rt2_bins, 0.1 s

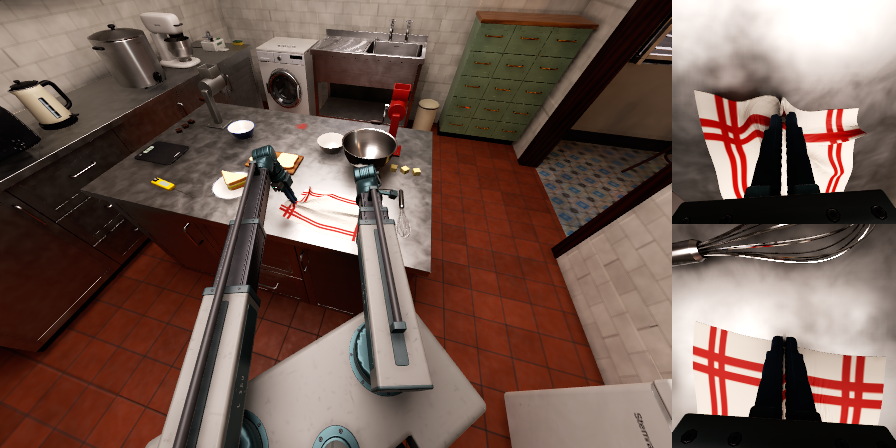R 448 -456 17, -8 -26 -96, -67 73 -15, 3. L 708 -217 18, -8 -27 -96, 66 -73 15, 4. Camera 28 -39 702, 54 -31 -78, -49 -87 0

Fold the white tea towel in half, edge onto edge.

0 130 127 131 118 119 126 255 132 125 131 118 119 126 236
